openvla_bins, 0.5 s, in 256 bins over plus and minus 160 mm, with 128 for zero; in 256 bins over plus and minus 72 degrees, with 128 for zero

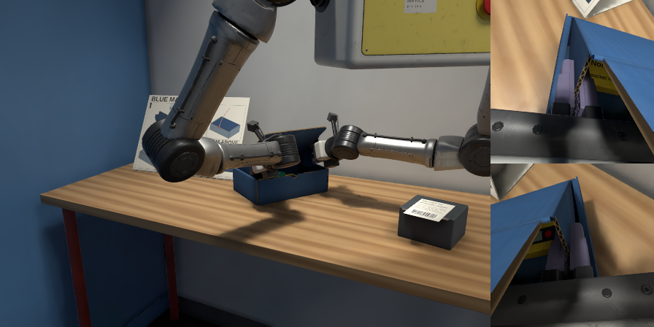R 220 -21 1296, -37 21 90, 92 -5 39, 2. L 27 8 1206, -40 21 89, 87 -21 45, 2. Camera 437, -2 -96 -27

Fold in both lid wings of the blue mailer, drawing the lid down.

129 127 125 128 128 128 61 128 128 128 128 128 128 1
